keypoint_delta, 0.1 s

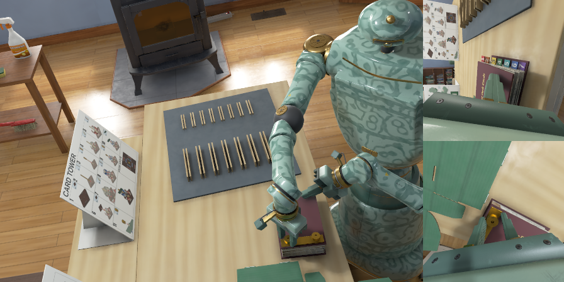R 35 1176 820, -1 100 0, -67 -1 74, 33. L 111 1184 985, -79 60 14, 59 80 -10, 0. Base. Camera 1257, -11 67 73, 99 16 0

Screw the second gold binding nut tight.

R500500499506501507493500493 L499502500504506498498499499 B500500500
